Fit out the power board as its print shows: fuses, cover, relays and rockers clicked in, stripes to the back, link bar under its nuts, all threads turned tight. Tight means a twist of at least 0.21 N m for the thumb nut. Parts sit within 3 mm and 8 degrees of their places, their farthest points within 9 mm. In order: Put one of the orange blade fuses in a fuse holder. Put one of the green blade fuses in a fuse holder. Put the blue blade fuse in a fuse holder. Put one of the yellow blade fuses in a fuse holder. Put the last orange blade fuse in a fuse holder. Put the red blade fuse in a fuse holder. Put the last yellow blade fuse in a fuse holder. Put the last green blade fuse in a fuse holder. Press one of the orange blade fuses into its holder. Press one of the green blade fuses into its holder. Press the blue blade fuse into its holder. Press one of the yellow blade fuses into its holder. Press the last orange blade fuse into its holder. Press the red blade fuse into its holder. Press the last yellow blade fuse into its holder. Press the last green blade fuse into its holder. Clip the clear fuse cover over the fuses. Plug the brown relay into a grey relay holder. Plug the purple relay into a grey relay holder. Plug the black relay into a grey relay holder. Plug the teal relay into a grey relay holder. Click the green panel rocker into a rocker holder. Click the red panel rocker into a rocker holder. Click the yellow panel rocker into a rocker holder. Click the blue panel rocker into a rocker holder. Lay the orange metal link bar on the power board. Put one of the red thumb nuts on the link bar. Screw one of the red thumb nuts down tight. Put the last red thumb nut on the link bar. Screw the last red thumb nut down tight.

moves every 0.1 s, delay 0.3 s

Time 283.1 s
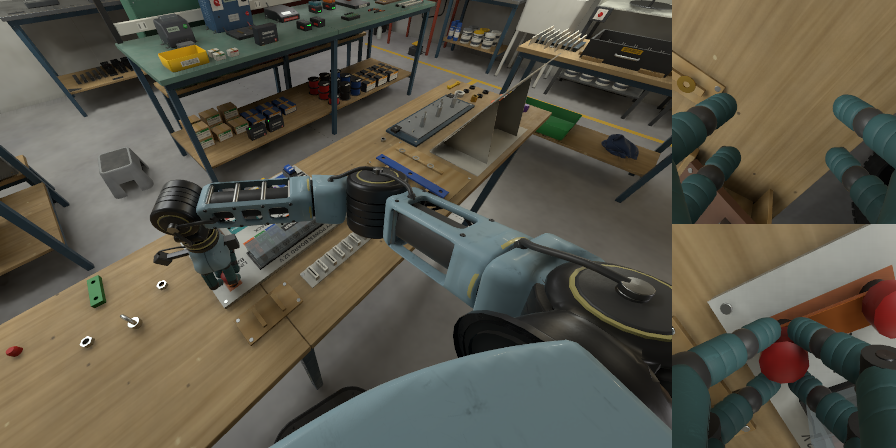C552 R441630317500600500488500599003t519491631i519510631m481510631r481490631e517574318 L380596246501600500599499485054t518536631i519465631m481464631r481535631e389556171 E472551

R502501500500572500500
R502501500500572500500
R501500499501572500500
R501500499501572500500
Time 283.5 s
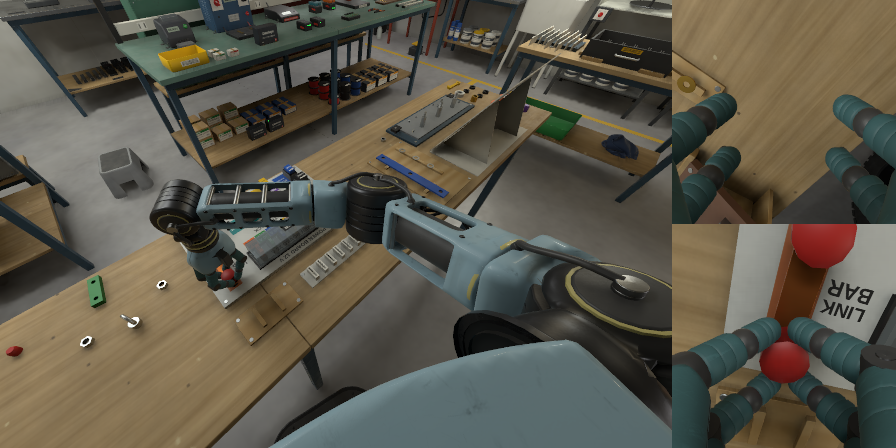C552 R441630317500600500561500579003t519491631i519510631m481510631r481490631e517576317 L380596246501600500599499485054t518536631i519465631m481464631r481535631e389556171 E472551

R501501499500572500500e498513492
R502501499500572500500
R501501499500572500500
R501500499500571500500
